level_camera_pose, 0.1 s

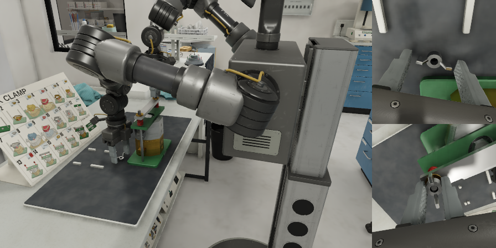R -114 337 986, 0 100 0, -44 0 -90, 21. L -238 532 850, 0 100 0, 44 0 90, 60. Base. Camera 1386, 0 43 90, 100 0 0
R471584496500600500456500410021 L441633463500600500544500590060 B500500500

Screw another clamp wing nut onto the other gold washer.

R472584496500600500456500410000 L441633463500600500544500590020
